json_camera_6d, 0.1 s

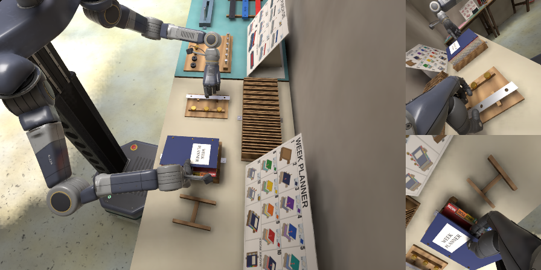R -52 107 941, 11 -52 85, -1 85 52, 4, tips 15 36 124, 23 55 126, 5 55 125, -10 43 56, -22 42 51. L 26 -196 1209, 4 60 80, 10 -80 59, 20, tips 17 -23 106, 17 -71 107, 6 -44 74, -10 -40 66, -21 -39 59. Base. Camera 956, -5 -55 -84
{"right": {"position": [-0.052, 0.107, 0.941], "rotation": [0.993, 0.065, -0.095, -0.005, 0.853, 0.522], "gripper": 0.004, "thumb": [0.015, 0.036, 0.124], "index": [0.023, 0.055, 0.126], "middle": [0.005, 0.055, 0.125], "ring": [-0.010, 0.043, 0.056], "little": [-0.022, 0.042, 0.051]}, "left": {"position": [0.026, -0.196, 1.209], "rotation": [-0.995, -0.055, 0.089, 0.097, -0.801, 0.591], "gripper": 0.020, "thumb": [0.017, -0.023, 0.106], "index": [0.017, -0.071, 0.107], "middle": [0.006, -0.044, 0.074], "ring": [-0.010, -0.040, 0.066], "little": [-0.021, -0.039, 0.059]}, "base": [0.000, 0.000, 0.000]}

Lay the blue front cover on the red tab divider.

{"right": {"position": [-0.053, 0.120, 0.938], "rotation": [0.993, 0.065, -0.094, -0.019, 0.906, 0.423], "gripper": 0.012, "thumb": [0.015, 0.034, 0.124], "index": [0.023, 0.060, 0.126], "middle": [0.005, 0.060, 0.125], "ring": [-0.010, 0.042, 0.059], "little": [-0.022, 0.041, 0.054]}, "left": {"position": [0.026, -0.191, 1.216], "rotation": [-0.995, -0.054, 0.089, 0.097, -0.801, 0.591], "gripper": 0.020, "thumb": [0.017, -0.022, 0.106], "index": [0.017, -0.071, 0.107], "middle": [0.007, -0.044, 0.075], "ring": [-0.010, -0.040, 0.065], "little": [-0.021, -0.039, 0.059]}, "base": [0.000, 0.000, 0.000]}
